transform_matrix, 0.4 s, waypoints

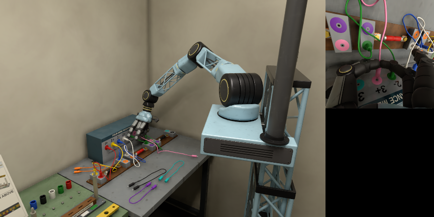R 661 -446 92, 14 35 -93, 21 90 37, 0, tips 0 -11 158, 30 94 176, 0 8 161, -30 94 176. Base. Camera 78 1042 832, 26 -91 -32, -96 -28 1
matrix: -0.966 0.213 0.145 0.661 0.251 0.904 0.345 -0.446 -0.058 0.370 -0.927 0.092; gripper: 0.000; thumb: 0.000 -0.011 0.158; index: 0.030 0.094 0.176; middle: 0.000 0.008 0.161; ring: -0.030 0.094 0.176
base: 0.000 0.000 0.000

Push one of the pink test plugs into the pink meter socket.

matrix: -0.966 0.213 0.145 0.666 0.251 0.904 0.345 -0.450 -0.058 0.370 -0.927 0.097; thumb: 0.000 0.010 0.142; middle: 0.000 -0.024 0.134
